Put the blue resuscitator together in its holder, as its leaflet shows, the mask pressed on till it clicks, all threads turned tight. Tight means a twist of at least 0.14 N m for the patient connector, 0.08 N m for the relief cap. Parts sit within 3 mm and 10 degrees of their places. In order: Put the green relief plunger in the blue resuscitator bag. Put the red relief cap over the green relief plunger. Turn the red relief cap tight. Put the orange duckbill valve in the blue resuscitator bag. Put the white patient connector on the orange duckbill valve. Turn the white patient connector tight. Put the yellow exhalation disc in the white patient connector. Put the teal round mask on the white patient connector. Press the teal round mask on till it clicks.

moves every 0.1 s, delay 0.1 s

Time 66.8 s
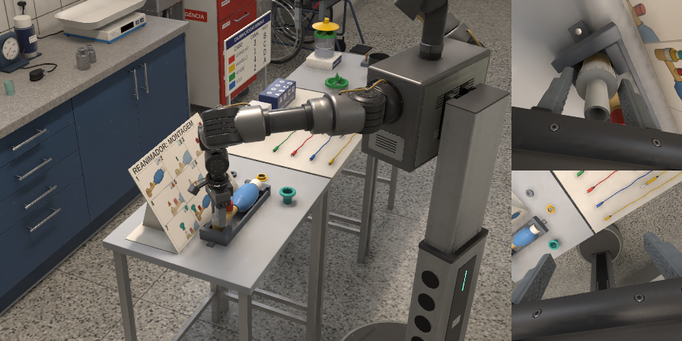C531 R546690805500600500571500570110e602634774 L471805677500600500463500593056e479699629

L500500500500476500500e500499499
L500499500500453500500
L501499501500438500500
L501500500500434500500
L501500499500434500500e501504496
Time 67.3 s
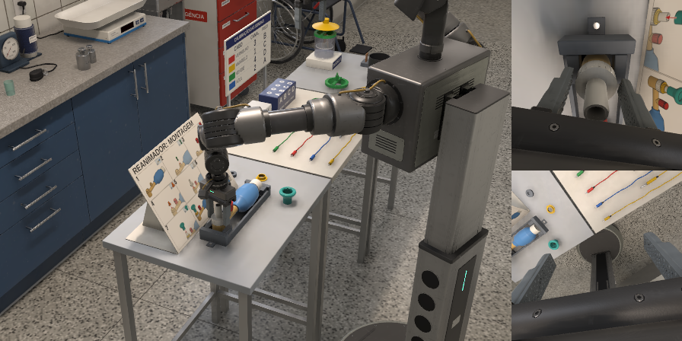C531 R546690805500600500571500570110e602634774 L471805677500600500416500555056e479699628

L500500500500435500500
L500500500500434500500
L500500500500434500500
L500499500500435500500e501505497
L500499501500435500500
